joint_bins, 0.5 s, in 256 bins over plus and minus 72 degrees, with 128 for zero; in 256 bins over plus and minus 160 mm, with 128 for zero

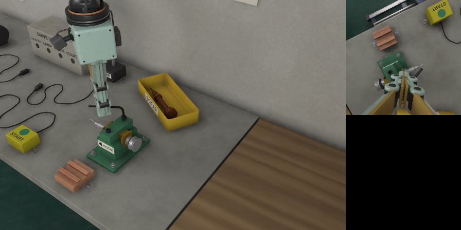R joints -43 42 106 0 31 -13, 587 516 935, 1 1 -100, -83 56 0, 0. Torso joints 165. Camera 1135 33 1482, -45 64 -62, 82 58 1

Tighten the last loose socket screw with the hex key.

123 135 109 128 139 118 0 128
